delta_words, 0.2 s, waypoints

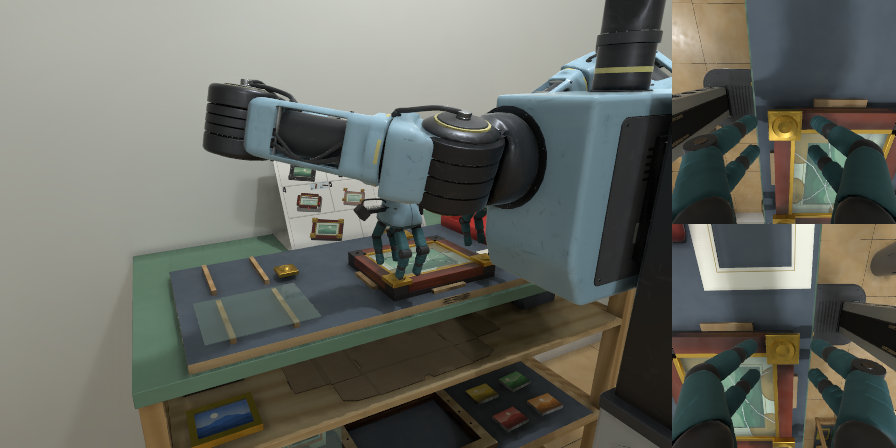R 312 325 846, 0 100 0, 41 0 -91, 54, tips 19 -35 131, 19 35 131, -19 35 131, -19 -35 131. L 111 325 756, 0 100 0, -41 0 91, 54, tips 19 35 131, 19 -35 131, -19 -35 131, -19 36 131. Base. Camera 416, -1 31 95, 100 2 0

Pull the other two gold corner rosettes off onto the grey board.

R down 30 tipaway 0 open 1t500500500i500500500m500500500r500500500 L left 1 down 29 away 1 tipaway 0 open 1t500500500i500500500m500500500r500500500 B500500500
